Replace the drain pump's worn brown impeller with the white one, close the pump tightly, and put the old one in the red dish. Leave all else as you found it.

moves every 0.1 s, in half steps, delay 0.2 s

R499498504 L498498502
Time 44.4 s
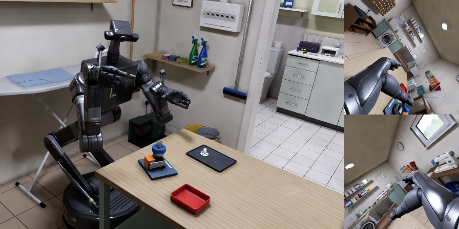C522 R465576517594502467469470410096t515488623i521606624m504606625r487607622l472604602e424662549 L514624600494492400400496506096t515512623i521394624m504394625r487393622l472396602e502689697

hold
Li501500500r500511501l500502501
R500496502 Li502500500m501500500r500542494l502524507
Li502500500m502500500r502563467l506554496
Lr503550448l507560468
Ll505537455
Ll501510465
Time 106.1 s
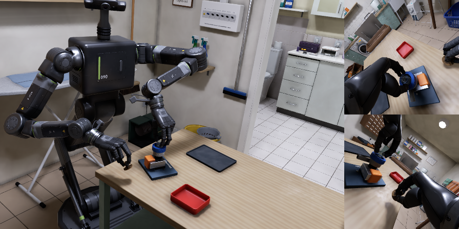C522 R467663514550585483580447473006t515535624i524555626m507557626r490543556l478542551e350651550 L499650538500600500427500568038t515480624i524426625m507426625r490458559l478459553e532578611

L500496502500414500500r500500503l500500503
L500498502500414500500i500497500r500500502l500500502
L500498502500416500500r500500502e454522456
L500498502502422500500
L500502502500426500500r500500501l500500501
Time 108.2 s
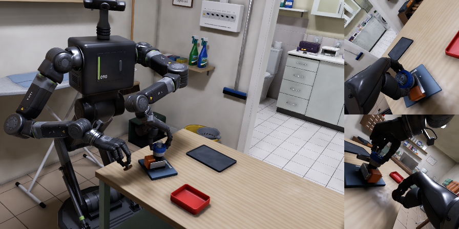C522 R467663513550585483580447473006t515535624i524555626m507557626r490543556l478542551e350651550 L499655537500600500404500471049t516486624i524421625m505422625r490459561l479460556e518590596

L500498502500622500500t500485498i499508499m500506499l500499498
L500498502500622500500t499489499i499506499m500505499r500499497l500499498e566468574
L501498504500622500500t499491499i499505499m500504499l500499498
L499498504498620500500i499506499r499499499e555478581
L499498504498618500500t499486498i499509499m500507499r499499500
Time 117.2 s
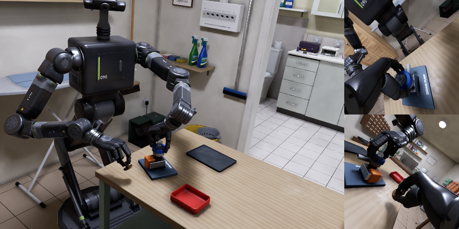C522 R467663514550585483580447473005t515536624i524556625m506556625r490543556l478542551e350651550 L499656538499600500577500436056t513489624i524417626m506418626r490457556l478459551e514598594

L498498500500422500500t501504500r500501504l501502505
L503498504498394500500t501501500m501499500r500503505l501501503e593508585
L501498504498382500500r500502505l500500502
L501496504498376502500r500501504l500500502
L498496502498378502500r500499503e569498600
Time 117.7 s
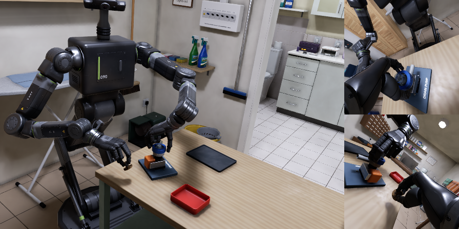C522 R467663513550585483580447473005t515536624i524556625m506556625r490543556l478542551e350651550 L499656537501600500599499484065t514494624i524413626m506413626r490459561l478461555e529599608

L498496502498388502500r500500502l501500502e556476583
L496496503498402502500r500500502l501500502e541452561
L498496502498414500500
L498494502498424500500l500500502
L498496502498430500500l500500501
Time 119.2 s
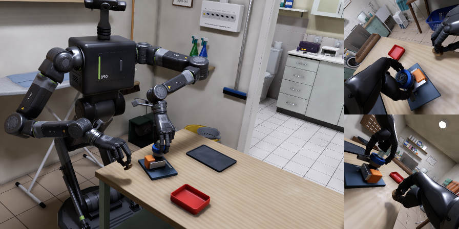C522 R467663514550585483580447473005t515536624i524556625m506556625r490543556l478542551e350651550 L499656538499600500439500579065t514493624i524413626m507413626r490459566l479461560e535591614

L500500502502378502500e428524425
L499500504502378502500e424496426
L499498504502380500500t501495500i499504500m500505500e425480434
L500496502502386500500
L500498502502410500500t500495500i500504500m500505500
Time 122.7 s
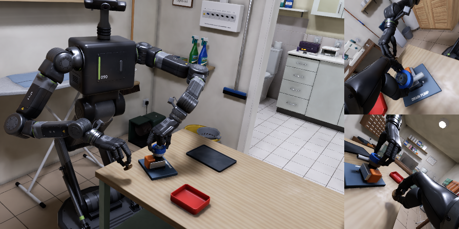C522 R467663513550585483580447473005t514536624i524556625m506557626r490543556l478542551e350651550 L499656537501600499595499531050t513486624i524420625m506421625r490457556l478458551e534600615

L501500506500582500500t506463490i498520496e438484427
L501502506500572498500t506466491i498519497m500519495
L501504506502564498500t505469493i499516498m500517496
L502504508502552500500t502474495i499514498m500514497
L504506507502542500500t499478496i500511499m501511498
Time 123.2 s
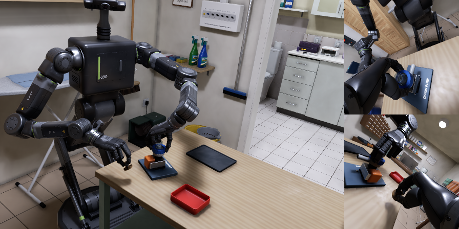C522 R467663513550585483580447473005t515536624i524556625m506557626r490543556l478542551e350651550 L499656537500600499591500459050t515486624i523421625m506422625r490457556l478458551e519598598

L504506509502532498500t496480497i500510499m501508498
Lt493481497
Lt492478496i500512499m502510498
Lt492470493i500515497m502513496
Lt493466491i499517497m502515496
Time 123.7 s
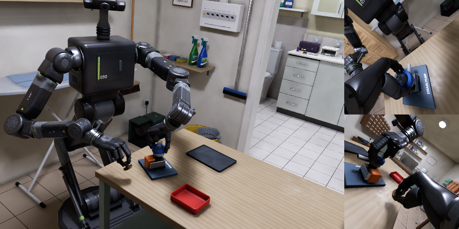C522 R467663514550585483580447473005t515536624i524556625m506557626r490543556l478542551e350651550 L499656537500600499578500437050t520487625i523421626m504423625r490457556l478458551e514598594

Lt495471494i499514498m502513497
L504504507502498500500t497488499i500506500m501506499
L504504507502490500500t500501500i500499500m500499500
L503502505500484500500t500501500i500499500m500499500e514498509
L503500505500480500500t501501500i500498500m500498500
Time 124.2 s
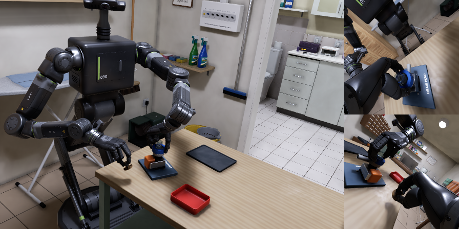C522 R467663513550585483580447473005t515536624i524556625m506557626r490543556l478542551e350651550 L499656537500600500579500438050t519487625i523421626m504422625r490457556l478458551e514598594

L503494504500480500500t501501500i500497500m500498500
Rt501509497m500495497 L500492502500480500500t501504500i500495500m500496500r500500501
L498486502500478500500t498507500i500493500m502491500r500501502l500500503
L498478502500476500500t497505500i500494500r500502506l500501504
L500462502500462500500t496503500m502496500r500501504l501503504
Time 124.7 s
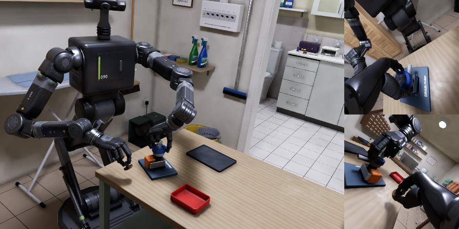C522 R467663514550585483580447473005t515536624i524556625m506556625r490543556l478542551e350651550 L499656538500600500588500452060t520491625i523416626m504417626r490457557l478458551e519598598

L503444504500446500500r500503504l501502505e553476548
L511438512496430503500r500502503l500500503e574472575
L519444525491424504500r500501503l500500503e583478599
R500488502 L530458539487422507500e585490626
R501474504 L541466549481422508500r500500502e578494641
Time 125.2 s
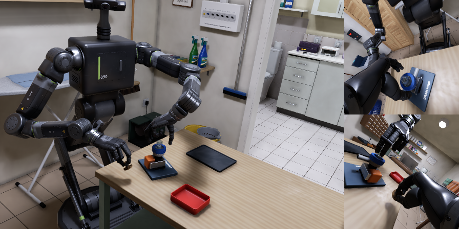C522 R467663513550585483580447473005t515536624i524556625m506556625r490543556l478542551e350651550 L500645539500600499600500493069t516496625i523411626m506411626r490461563l478460558e534593613

R500450502 L546476556480420510500r500499502e568492654
R500426502 L546478558480422510500e549490651
R504404499 L544478558479422508500
R509394496500502502500 L544476556479422508500
R534410487501506504500 L542478555479426508500
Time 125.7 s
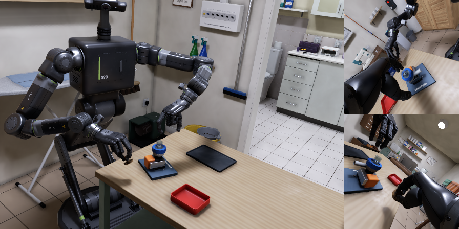C522 R467652514550585483580447473005t515536624i524556625m506556625r490543556l478542551e352649545 L511638550500598482582510556069t516496625i523411626m506411626r490460566l478461559e548590649

R561434477503510504500 L539478551479428508500
R582462469503514505500 L537482550481430508500e491510598
R591482463504516507500 L538482547482430510500e485538589
R594494461502518508500 L540482547481428508500e483546575
R598498460501518506500 L542478549479424508500
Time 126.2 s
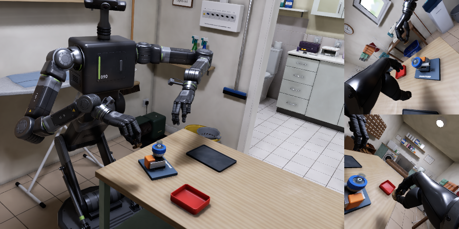C522 R480636508546587481580450466005t515536624i524556625m506556625r490543556l478542551e376649535 L521633563510594468533527591069t516496625i523411626m506411626r490460566l478461559e548591676

R602504459501518506500 L542476549479424506500
R601510457503518505500 L540476545479428506500
R598524458504516507500 L534480538483438506500
R594540459504512507500e584470501 L524486528489456504500
R586556462503508505500e558460484 L513492516494474501500
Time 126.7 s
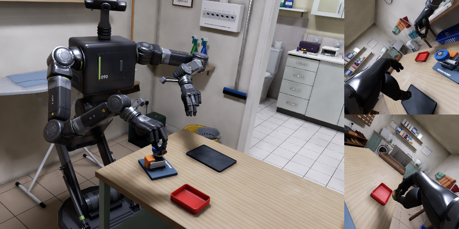C522 R505637498537590477576456452005t515536624i524556625m506556625r490543556l478542551e405644534 L532628574525589463474543586069t516496625i523411626m506411626r490460566l478461559e544597687

R576570464503506505500e543458481 L503496505498488500500
R565578466503504504500e544470495
R556576472503500504500
R545566479502500502500
R530546486 L498498500
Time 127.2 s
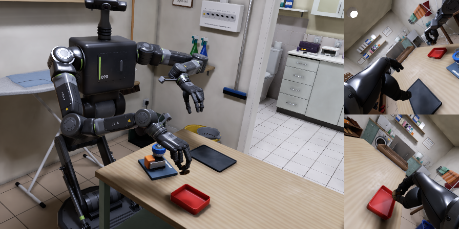C522 R525652489530593478576463447005t515536624i524556625m506556625r490543556l478542551e419636532 L535627577530588463459546578069t516496625i523411626m506411626r490460566l478461559e544598686

R514528491500500500500
hold
hold
hold
hold
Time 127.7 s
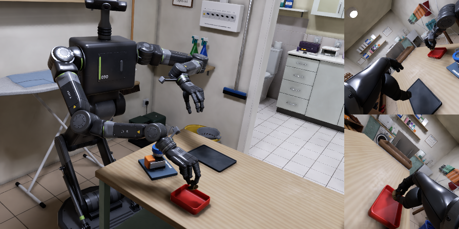C522 R531661487529593479577464447005t515536624i524556625m506556625r490543556l478542551e423634534 L535627577530588464459546579069t516496625i523411626m506411626r490460566l478461559e544598686

hold
hold
L496498499
R496498499
L494498499
R496498499
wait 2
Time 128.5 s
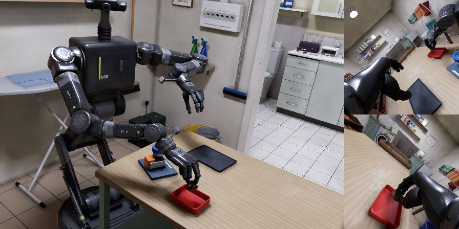C522 R530661486529593479577464447005t515536624i524556625m506556625r490543556l478542551e423634534 L535627577530588464459546579069t516496625i523411626m506411626r490460566l478461559e544598686

R500506498502500502500
R501516496503500504500
R507532493505500505500
R510544490506500507500
R508544490
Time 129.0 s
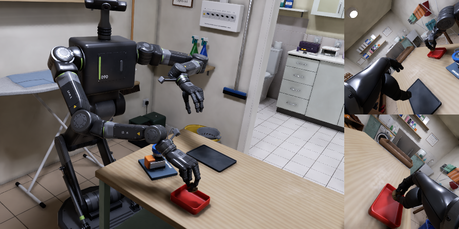C522 R531664485527594481577467446005t515536624i524556625m506556625r490543556l478542551e425633534 L535627577530588464459546579069t516496625i523411626m506411626r490460566l478461559e544598686

R503536493503500504500
R500526498
R498516500t501508498i499496499m500497499
R498510500t500503500i500499500m500499500
R498504500t500499500i500501500m500501500
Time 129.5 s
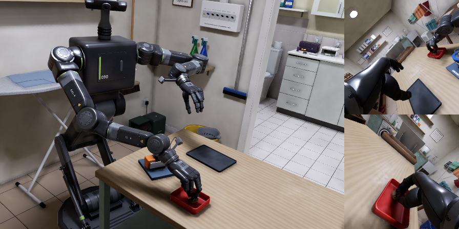C522 R532673484524596483578471445005t515536624i524556625m506556625r490543556l478542551e429631536 L535627577530588464459546579069t516496625i523411626m506411626r490460566l478461559e544598686

Rt500499500
Rt500498499i500502499m500502499
Rt500498500i500502500m500503500
Rt500495500i500507500m500507500r500499501l500499501
Rt500495500r500497503l500500503
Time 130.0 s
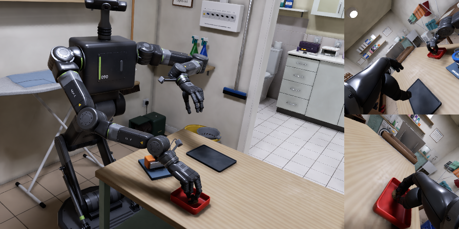C522 R533674484524596483578470445011t515533624i524559625m506559625r490543556l478542551e429631536 L535627577530588464459546579069t516496625i523411626m506411626r490460566l478461559e544598686

Rt500497500r500498506l500499504
R498494500
R496482501r500500503l501497504
R493464504r500500502l501498503
R487444507t500499500r500500502l501499503
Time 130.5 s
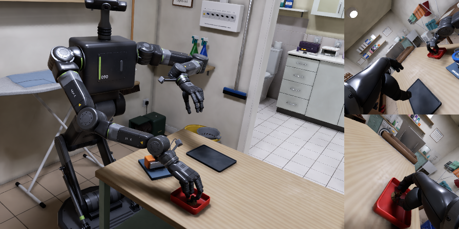C522 R532673484524596483578471445021t515529624i524565625m506565625r490540562l478540556e429631536 L535627577530588464459546579069t516496625i523411626m506411626r490460566l478461559e544598686

R480430512497500496500t500494500i500506500m500505500r500500502
R468420521494500491500t500490500i500510500m500510500r500500502l500500502
R457420529491500487500r500500502l500500501
R451420532489500484500e438530488
R455430530489500484500
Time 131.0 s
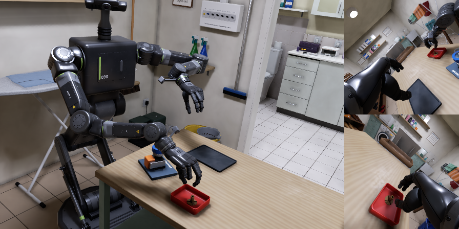C522 R527657488529593480577464447038t515521624i524573625m506573625r490540565l479539560e420636533 L535627577530588463459546579069t516496625i523411626m506411626r490460566l478461559e544598686

R466448523491500487500
R480470512
R491486504
R496494501500500498500
hold
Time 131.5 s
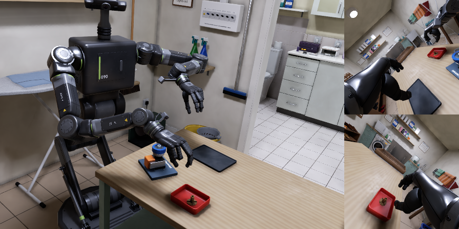C522 R520646493537589474573455449041t515519624i524575625m506575625r490540566l479539560e412640532 L535627577530588464459546579069t516496625i523411626m506411626r490460566l478461559e544598686

hold
hold
hold
hold
hold
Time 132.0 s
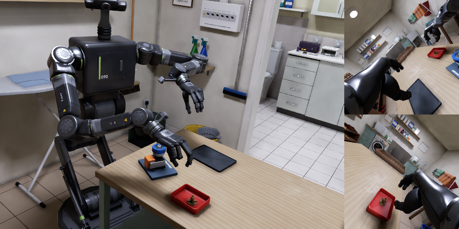C522 R520646493537589474573454449041t515519624i524575625m506575625r490540566l479539560e411640532 L535627577530588464459546579069t516496625i523411626m506411626r490460566l478461559e544598686

hold
hold
hold
hold
hold
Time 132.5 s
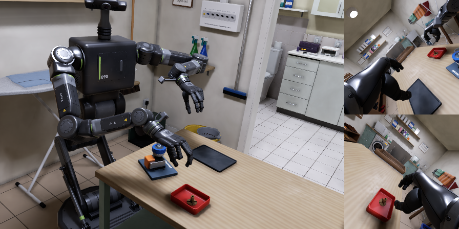C522 R520646493537589474573454449041t515519624i524575625m506575625r490540566l479539560e411640532 L535627577530588464459546579069t516496625i523411626m506411626r490460566l478461559e544598686

done
